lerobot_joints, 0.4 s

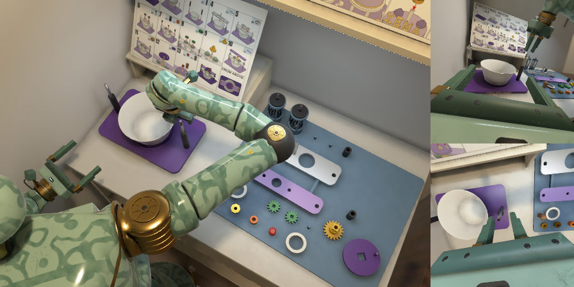R joints 80 77 -77 126 -142 110 55, 398 -374 1030, 16 -14 -98, -67 -74 0, 34. L joints -4 3 -26 111 88 -43 117, 391 -63 979, 48 -88 4, -88 -48 -1, 110. Torso joints 373. Base. Camera -190 -333 2025, 43 -9 -90, -29 -96 -4
{"right_j1.pos": 79.9, "right_j2.pos": 76.9, "right_j3.pos": -76.9, "right_j4.pos": 125.5, "right_j5.pos": -142.0, "right_j6.pos": 110.3, "right_j7.pos": 54.5, "right_grip.pos": 31, "left_j1.pos": -3.5, "left_j2.pos": 2.7, "left_j3.pos": -25.8, "left_j4.pos": 110.8, "left_j5.pos": 87.8, "left_j6.pos": -42.5, "left_j7.pos": 116.9, "left_grip.pos": 100, "t1.pos": 373.3, "forward.pos": 0.0, "left.pos": 0.0, "turn_left.pos": 0.0}

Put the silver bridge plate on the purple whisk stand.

{"right_j1.pos": 78.0, "right_j2.pos": 91.9, "right_j3.pos": -75.8, "right_j4.pos": 123.2, "right_j5.pos": -129.3, "right_j6.pos": 98.3, "right_j7.pos": 27.2, "right_grip.pos": 68, "left_j1.pos": -3.5, "left_j2.pos": 2.7, "left_j3.pos": -25.8, "left_j4.pos": 110.8, "left_j5.pos": 87.7, "left_j6.pos": -42.5, "left_j7.pos": 117.0, "left_grip.pos": 100, "t1.pos": 373.3, "forward.pos": 0.2, "left.pos": 0.2, "turn_left.pos": 0.0}
